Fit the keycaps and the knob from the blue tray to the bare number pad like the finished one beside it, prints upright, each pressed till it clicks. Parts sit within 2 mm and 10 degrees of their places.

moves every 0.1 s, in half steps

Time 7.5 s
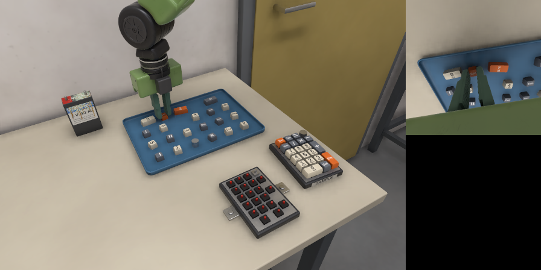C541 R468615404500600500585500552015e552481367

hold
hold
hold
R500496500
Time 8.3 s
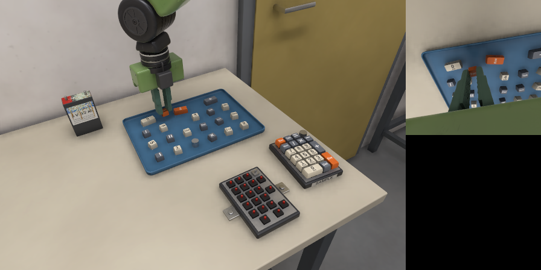C541 R470610401500600500585500552014e554478365

R538468442
R547474430500504500500
R551488420
R551498420500502500500
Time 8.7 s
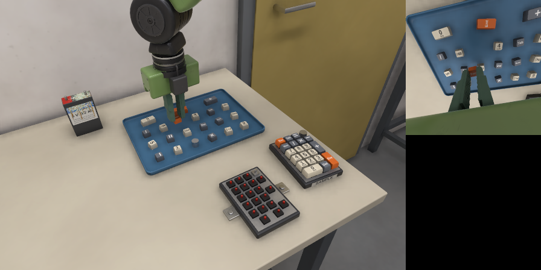C541 R480606386499600500586500550014e562468356

R551500420500504500500
R551500420
R551500420498502498500
R551498420498504498500
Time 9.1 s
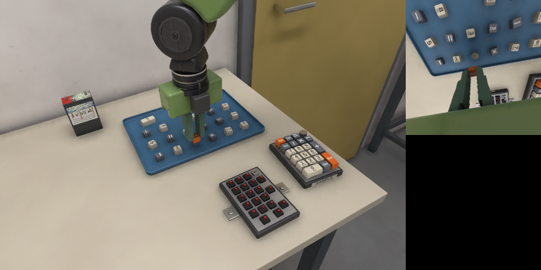C541 R491606368500600500588500548014e568460346

R551498420
R551502420500502500500
R551502418500504500500
R545504427
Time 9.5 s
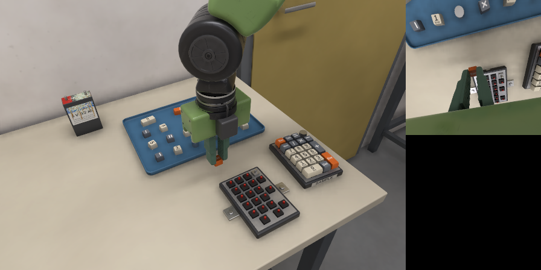C541 R502606351500600501589500546014e573454336

R536504444
R524506464
R512504480498502500500
R506504491
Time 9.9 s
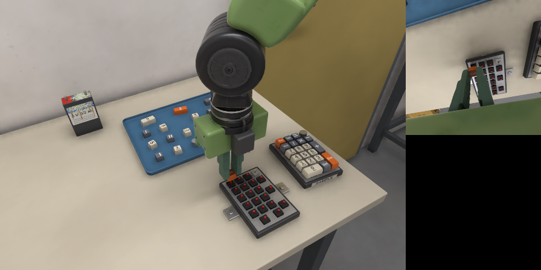C541 R506607344500600500589500545014e575452332

hold
hold
hold
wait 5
R500508500
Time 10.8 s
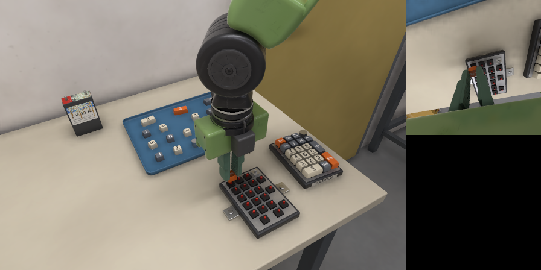C541 R506607344500600500589500545014e575452331

R502518500
R502520500
R500516500
R500514500
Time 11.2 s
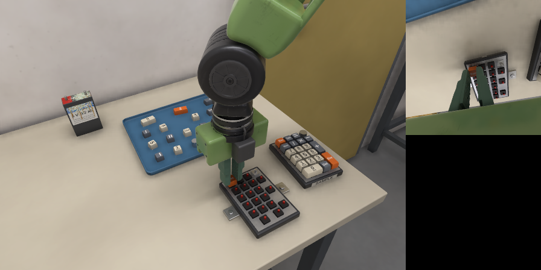C541 R506611344500600500589500545014e573453332

R500516500
R500518500
R500524500
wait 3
R500512500
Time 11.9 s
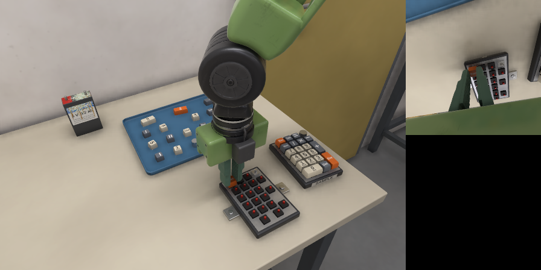C541 R506611344499600500589501545014e573454332

R500502500500500498510
R500500500500500498507
hold
hold
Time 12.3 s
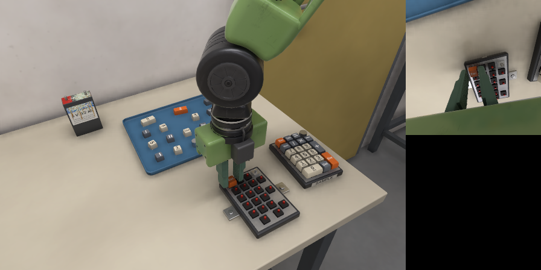C541 R506611344500600500589500545021e573454332

R500498500
R500490500
R500482502500500500505
R499482514
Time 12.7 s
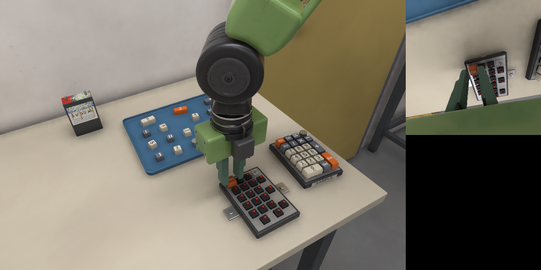C541 R507609344500600500589500545022e574453332

R497486534500498500500
R496492560500496500500
R496498581500494500500
R496502593500492500500
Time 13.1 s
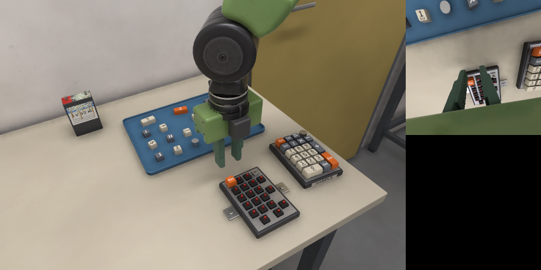C541 R506607356500600500588500547026e575453339

R495500597500492502500
R494500599502494500500
R494500599502494500500
R494504599500492500500
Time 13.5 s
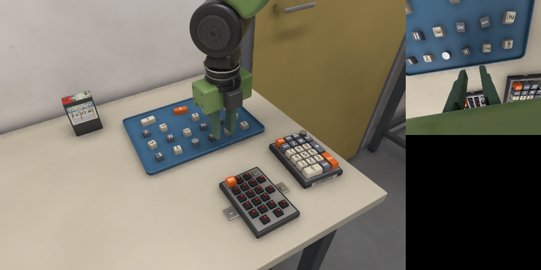C541 R505607377500600500585500552026e575456351

R495508597500494500500
R494516578502494500500
R497518556502496500500
R498518532
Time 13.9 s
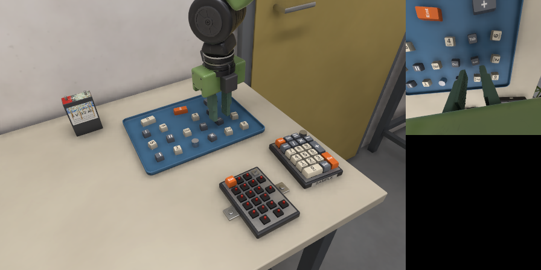C541 R504610394500600500583500556026e573460361

R498516518
R499508506
hold
R500500498500498500500
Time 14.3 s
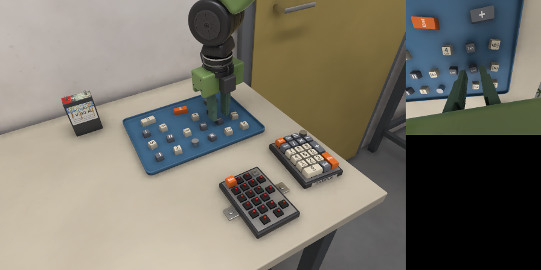C541 R504612397500600500583500556026e572462363

hold
hold
hold
R500512500
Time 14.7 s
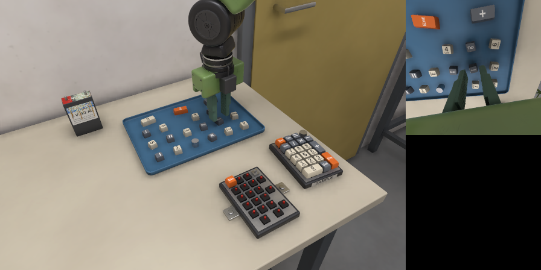C541 R504612396500600500583500556026e572462363

R500522500
R500518500
hold
hold
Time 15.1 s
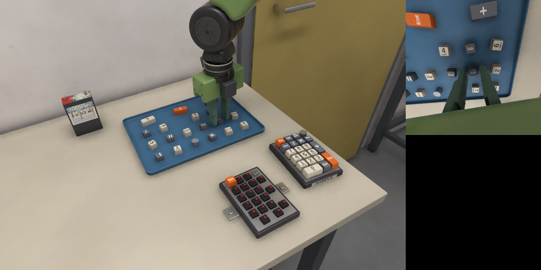C541 R504615396500600500583500556026e571463364

R500502500500498500474
hold
R500500500500500500500
hold
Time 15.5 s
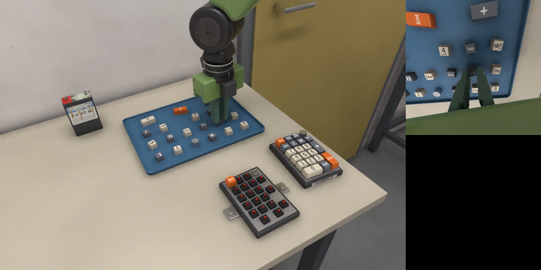C541 R504615396500600500582500557015e570463364

hold
hold
hold
R500492500
R500482498
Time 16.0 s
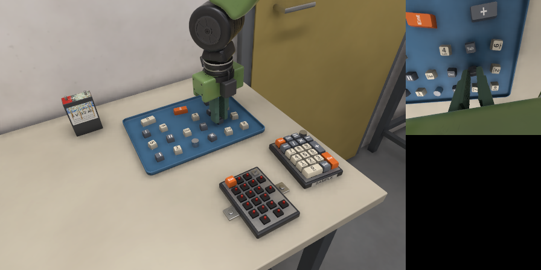C541 R504614396500600500582500557014e571463363

R502472482
R503466464500502500500
R505464436500506500500
R507470414500506500500
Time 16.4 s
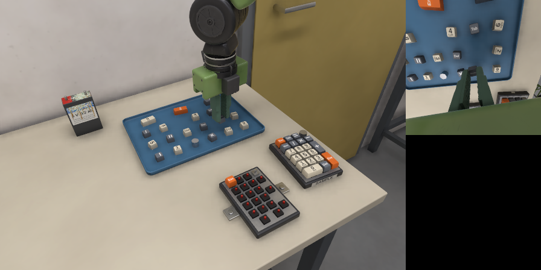C541 R505607386500600500584500555014e575458357

R510482398500506500500
R511494396500508500500
R509500396498508500500
R509500394498506500500
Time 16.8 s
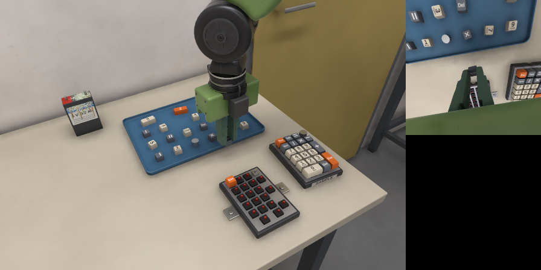C541 R506606363500600500587500550014e577453344

R509502394498508500500
R510504398500508500500
R509506416500506500500
R506508438
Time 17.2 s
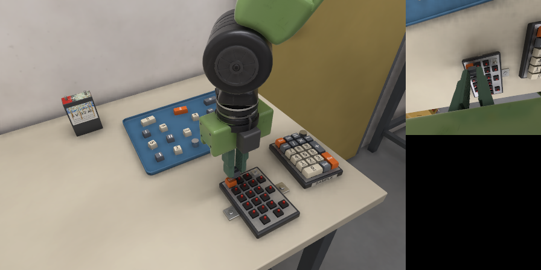C541 R508606343500600501589500546014e577451332

R503508464498502500500
R502506480
hold
hold
hold
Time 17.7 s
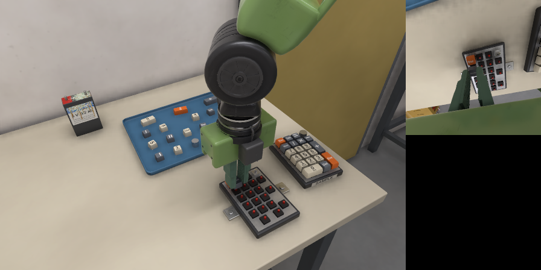C541 R509608339500600500589500545014e576451329

R500502500
hold
R500500500
hold
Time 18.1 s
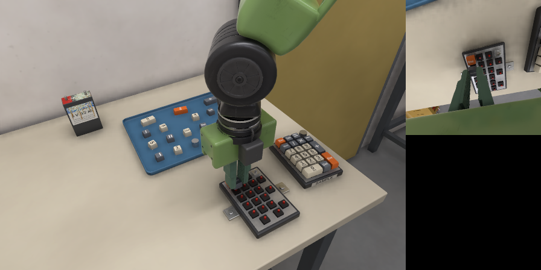C541 R509608339500600500589500545014e576451329

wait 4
R500500502
hold
hold
hold
R500508498500502500500
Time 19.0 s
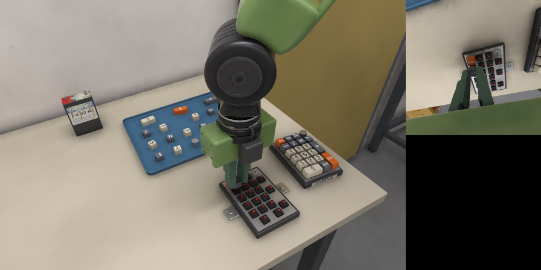C541 R509608340500600500589500545014e576451329

R500514498
R500516498
R500514500
R498514500
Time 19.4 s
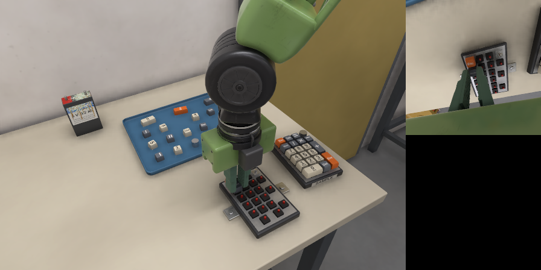C541 R509610339500600500590500544014e574453329

R500516500
R500520500
R500524500
R500524502
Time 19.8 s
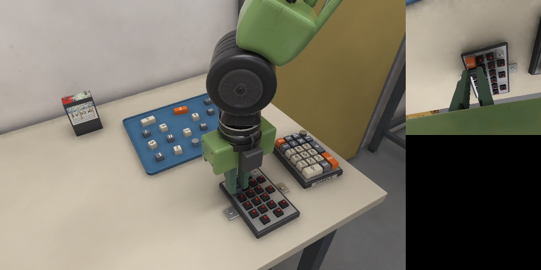C541 R509611339499600500590500544014e573453329

hold
hold
R500512502
R500502502500500498510
R500500502500500500508
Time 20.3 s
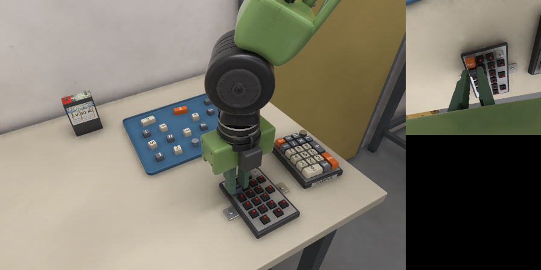C541 R509611339500600500590500544020e574453329

hold
R500498500
hold
R500490500
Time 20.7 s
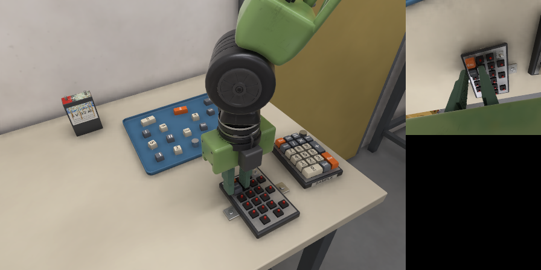C541 R509611340500600500590500544022e574453330

R500482502500502500504
R500480510500512500500
R499486524500526500500
R499492545500546500500
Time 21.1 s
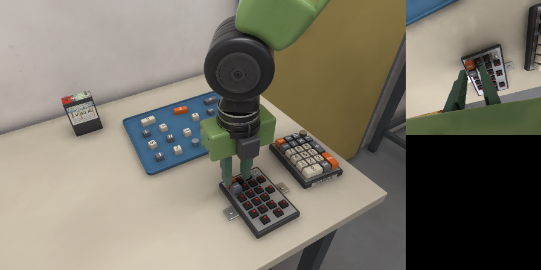C541 R509607343500600500595500531026e576451331

R500498559500564500500
R500502569500574500500
R500500571500576500500
R500500573500576500500
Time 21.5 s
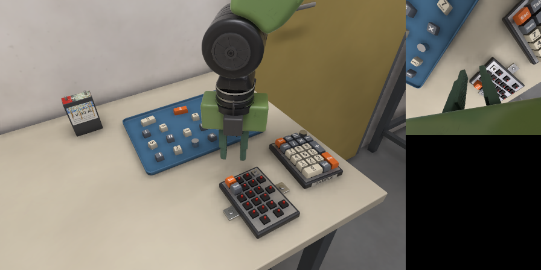C541 R509607358500600500597500477026e577452339

R500500571500576500500
R500500571500576500500
R500500573502576500500
R500504573502578498500
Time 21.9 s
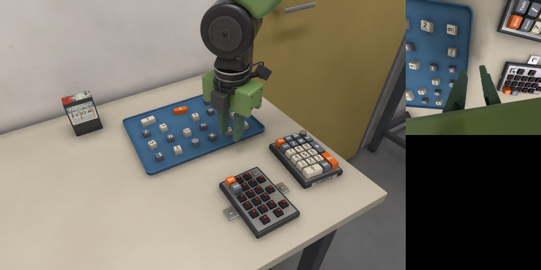C541 R509607374500600500569500428026e577454348

R498510569500574500500
R499516557500562500500
R502518543500546500500
R499518524500528500500
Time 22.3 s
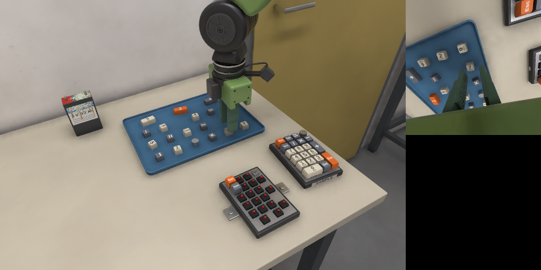C541 R509611385500600500533500406026e576457356

R499514514502514500500
R499508504
hold
hold
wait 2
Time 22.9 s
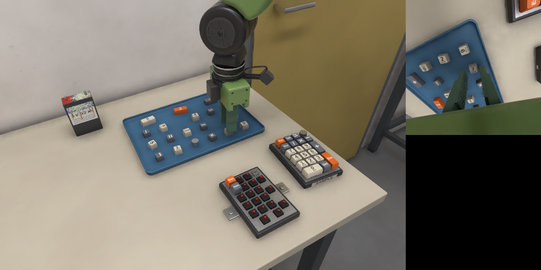C541 R509612386500600500530500405026e574458357

R500512500
R500522500
R500518500
R502506500500500500473
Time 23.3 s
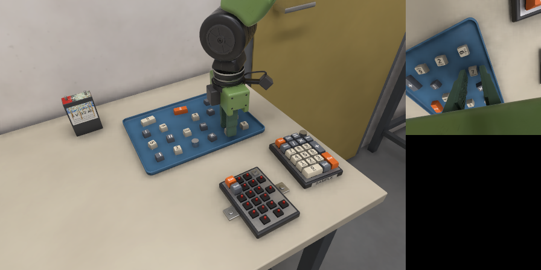C541 R509615386500600500530500405026e573460358

hold
hold
hold
hold
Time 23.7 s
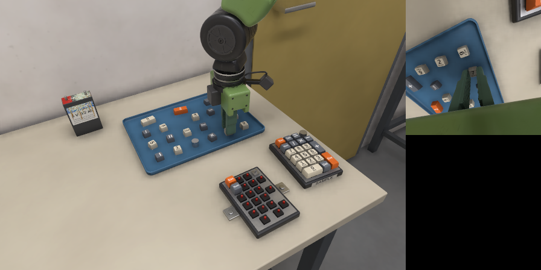C541 R509615386500600500530500405014e573460358

hold
R498498500
R498492500
R500482498500498500500
